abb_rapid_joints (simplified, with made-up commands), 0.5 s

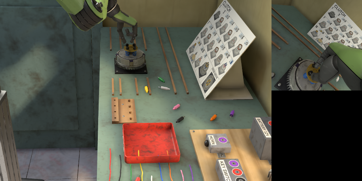R joints -5 40 93 -85 80, 383 -504 121, -8 -6 -100, 23 -97 4, 6, tips 15 32 124, 16 62 125, 7 44 72, -10 40 65. Torso joints 917. Base. Camera -1140 -619 814, 85 4 -53, 7 -100 3
MoveAbsJ [-5.0,39.6,93.5,-85.3,80.0], v10, fine, tool0;
g_MoveTo 6.3;
Set_thumb [15.1,31.7,124.0];
Set_index [15.5,62.3,125.4];
Set_middle [6.6,43.8,71.6];
Set_ring [-10.1,40.1,65.4];
Set_torso [916.7];
Set_base [0.0,0.0,0.0];

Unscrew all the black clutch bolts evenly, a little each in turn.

MoveAbsJ [4.3,34.9,83.4,-97.8,103.9], v100, fine, tool0;
Set_thumb [15.0,32.5,123.7];
Set_index [15.6,62.0,125.1];
Set_middle [6.6,43.7,74.0];
Set_ring [-10.1,40.2,65.5];
Set_base [0.2,0.0,0.0];
